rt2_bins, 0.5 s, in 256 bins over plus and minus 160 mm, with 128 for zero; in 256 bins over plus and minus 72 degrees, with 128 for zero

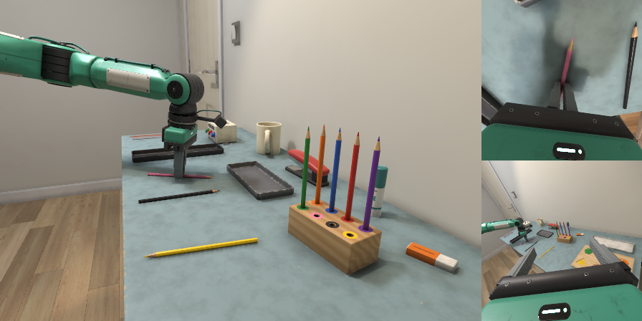R 507 -473 1104, 73 65 -22, 65 -76 -7, 110. L 663 232 793, -11 6 -99, -49 -87 0, 7. Camera 552 -484 1050, 34 89 -30, 93 -36 0

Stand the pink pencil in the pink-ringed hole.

0 128 128 128 128 128 128 0 128 123 151 127 127 128 255
